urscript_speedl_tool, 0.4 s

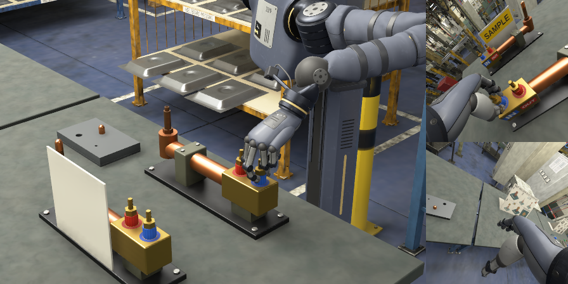R -274 488 1924, 0 100 0, -94 0 -34, 96, tips 15 -12 123, 21 106 124, 4 106 125, -13 107 122, -28 104 102. L 87 700 1231, -6 100 -1, 79 6 61, 17, tips 15 -29 125, 24 -61 126, 6 -62 125, -10 -43 56, -22 -42 51. Camera 822, -1 46 89, 100 1 0

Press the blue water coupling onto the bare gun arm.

speedl(in_tool([0.000, 0.000, 0.000, 0.00, 0.00, 0.00]), a=5) # right
rq_move(0) # right
set_thumb([0.000, 0.000, 0.000]) # right
set_index([0.000, 0.000, 0.000]) # right
set_middle([0.000, 0.000, 0.000]) # right
set_ring([0.000, 0.000, 0.000]) # right
set_little([0.000, 0.000, 0.000]) # right
speedl(in_tool([0.000, 0.001, -0.006, 0.00, 0.00, 0.00]), a=5) # left
rq_move(181) # left
set_thumb([-0.001, 0.027, 0.003]) # left
set_index([0.002, -0.022, 0.002]) # left
set_middle([0.000, -0.022, 0.002]) # left
set_ring([0.000, 0.003, 0.004]) # left
set_little([0.001, 0.002, 0.003]) # left
